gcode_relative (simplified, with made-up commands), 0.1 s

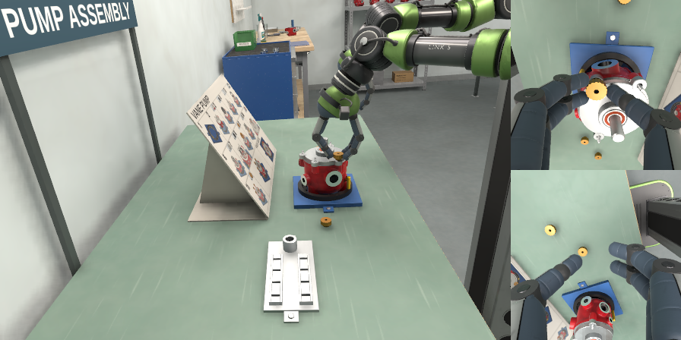R 295 -163 1012, 0 0 -100, -99 12 0, 30, tips 0 -24 146, 12 23 147, -12 23 146. L 322 130 978, 0 0 -100, 99 12 0, 18, tips 0 20 145, 12 -16 146, -12 -15 146. Base. Camera 280 959 1319, 26 -87 -41, -97 -24 -9

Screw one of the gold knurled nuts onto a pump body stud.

T1 G91 G1 X0.1 Y0.4 Z0.1
T2 G91 G1 X-0.5 Y0.5 Z0.1 A-0.1 B0.4 C11.7 S23.3
